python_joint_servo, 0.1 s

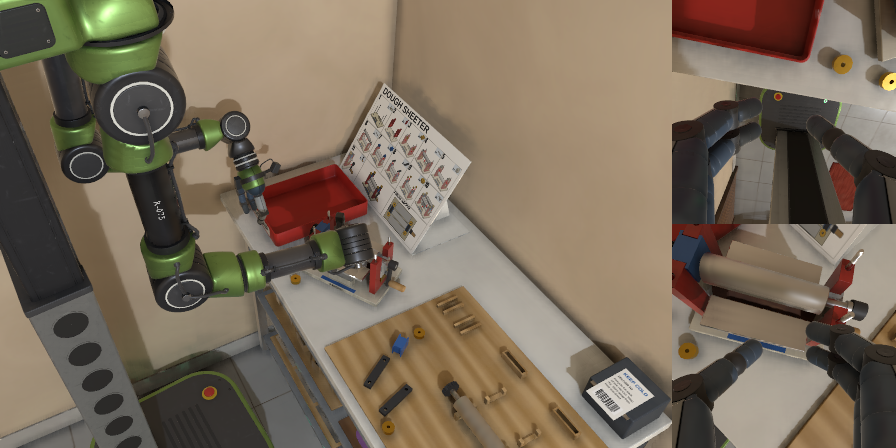R joints 10 -7 93 44 -96 22, 480 -156 148, 53 32 -79, 67 -72 16, 36, tips 0 -27 145, 12 26 147, -12 26 147. L joints -6 -12 102 40 -86 94, 379 120 132, 0 1 -100, 1 -100 -1, 37, tips 0 28 146, 12 -26 147, -12 -27 147. Torso joints 830. Base. Camera -94 -996 1223, 39 61 -69, 84 -55 0
right.servo_j([0.172, -0.115, 1.622, 0.768, -1.674, 0.376])
right.gripper.move(0.036)
right.move_thumb(0.000, -0.027, 0.145)
right.move_index(0.012, 0.026, 0.147)
right.move_middle(-0.012, 0.026, 0.147)
left.servo_j([-0.103, -0.214, 1.774, 0.691, -1.493, 1.647])
left.gripper.move(0.037)
left.move_thumb(0.000, 0.028, 0.146)
left.move_index(0.012, -0.026, 0.147)
left.move_middle(-0.012, -0.027, 0.147)
torso.move(0.830)
base.move(0.000, 0.000, 0.000)

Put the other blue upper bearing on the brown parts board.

right.servo_j([-0.037, -0.134, 1.708, 0.802, -1.568, 0.570])
right.gripper.move(0.037)
right.move_thumb(0.000, -0.028, 0.146)
left.gripper.move(0.038)
left.move_index(0.012, -0.027, 0.147)
left.move_middle(-0.012, -0.026, 0.147)
